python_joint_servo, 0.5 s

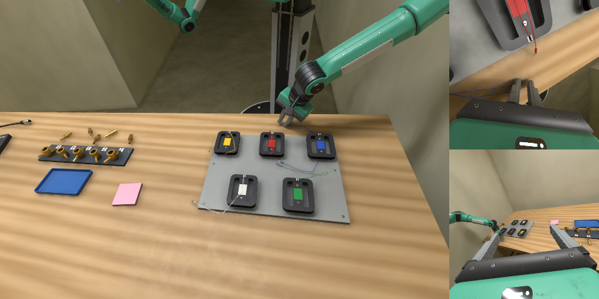R joints 25 29 8 114 -85 77 -26, 575 -229 405, 40 90 -16, 90 -42 -15, 110. L joints 49 73 -82 106 -93 50 -152, 463 375 19, 5 -35 -94, 2 -94 35, 16. Torso joints 716. Camera 1005 724 586, -40 -55 -74, -71 70 -13
right.servo_j([0.436, 0.505, 0.131, 1.986, -1.482, 1.344, -0.461])
right.gripper.move(0.110)
left.servo_j([0.853, 1.268, -1.428, 1.842, -1.625, 0.877, -2.647])
left.gripper.move(0.016)
torso.move(0.716)

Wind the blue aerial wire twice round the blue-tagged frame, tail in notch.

right.servo_j([0.439, 0.505, 0.128, 1.988, -1.483, 1.344, -0.457])
left.servo_j([0.837, 1.279, -1.417, 1.820, -1.556, 0.856, -2.724])
left.gripper.move(0.012)
